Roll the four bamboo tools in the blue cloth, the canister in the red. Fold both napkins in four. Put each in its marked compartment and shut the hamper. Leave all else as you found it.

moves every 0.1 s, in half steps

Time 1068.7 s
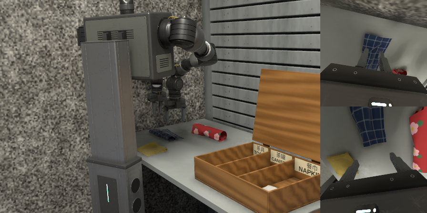C512 R514633757498600505589500545090e556538714 L488631807496599509589500545030e450518790

B500500525
R505500498 L505498498 B500500511
R505500498 L507500497
L505500498
hold
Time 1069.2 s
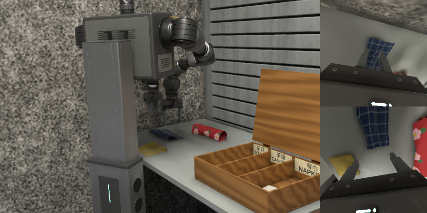C512 R511633758497600505588500548090e553538719 L484631807495599509588500548030e444518789

hold
hold
R497508503500500500488 L501510502500500500540
R496520506497500499500 L504522505499500498540e501526497
R494532507 L508534508497500499540e501544493
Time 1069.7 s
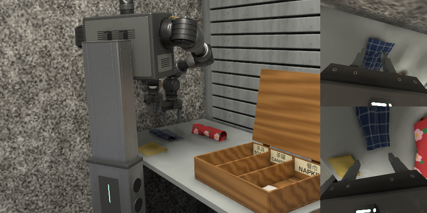C512 R511635759498600504588500548082e552539719 L484633808496600509588500548045e445520789

R491538510497500497500 L506542513497500499540
R490540511497500497500 L506548513497500499540
R490540511497500497500 L508548512499500498528
R493542510 L509546509499500498500
R494544507497500499500 L506546508
